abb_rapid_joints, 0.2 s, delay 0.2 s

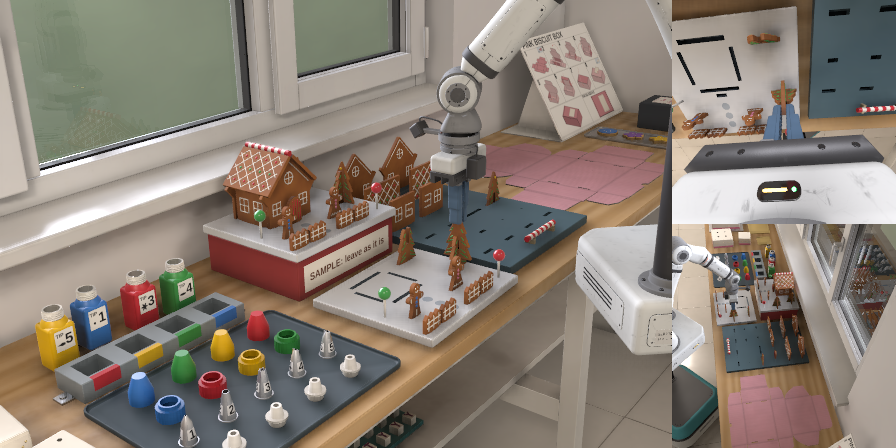R joints -73 21 121 0 39 26, 184 416 119, 0 -1 -100, 73 -68 0, 6. Torso joints 459. Base. Camera -1150 702 639, 93 -5 -36, -7 -100 -4
MoveAbsJ [-73.4,20.7,121.1,0.0,38.5,26.2], vmax, fine, tool0;
g_MoveTo 6.3;
Set_torso [459.0];
Set_base [0.0,0.0,0.0];

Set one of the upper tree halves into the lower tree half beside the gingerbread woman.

MoveAbsJ [-73.4,23.0,121.9,0.0,35.4,26.2], vmax, fine, tool0;
g_MoveTo 6.0;
Set_base [-0.2,0.0,0.0];
